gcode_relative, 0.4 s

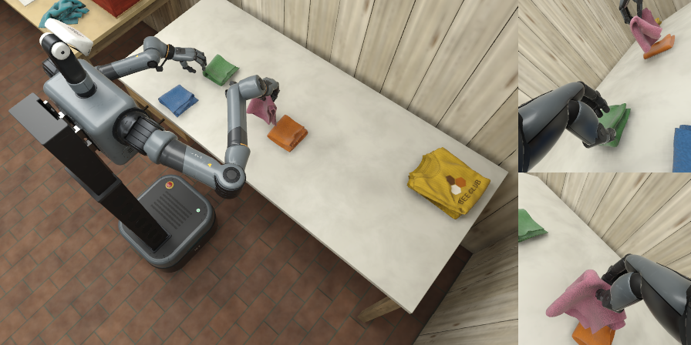R 554 -286 991, 0 0 -100, 99 17 0, 2, tips 23 43 121, 25 64 126, 6 59 125, -13 53 121. L 534 106 896, 27 -23 -94, -70 62 -35, 31, tips 17 -23 123, 26 -70 124, 6 -71 124, -15 -71 121. Base. Camera -128 -928 2230, 30 32 -90, 66 -75 -4

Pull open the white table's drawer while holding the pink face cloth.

T1 G91 G1 X6.7 Y18.2 Z-0.6 A-0.2 B-0.3 C4.6 S0.0
T2 G91 G1 X-2.0 Y4.4 Z-0.8 A-0.5 B-0.6 C1.1 S31.2
